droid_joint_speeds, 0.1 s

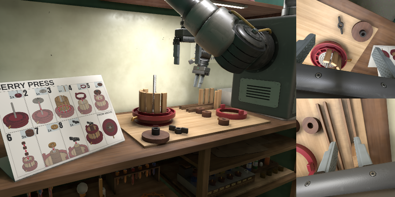R joints 107 25 -127 55 -62 40 -133, 678 -311 959, 4 25 -97, 98 -18 0, 32. L joints 133 24 -91 128 -76 40 -160, 363 134 1132, 0 0 -100, 0 100 0, 110. Torso joints 692. Base. Camera -278 831 1169, 77 -60 -20, -61 -79 2

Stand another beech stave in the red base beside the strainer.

[-0.01, 0.02, -0.29, -0.32, 0.04, 0.30, -0.29, 0.71, 0.00, -0.01, 0.00, -0.01, 0.00, 0.00, 0.00, 0.00, 0.000, 0.000, 0.000, 0.00]
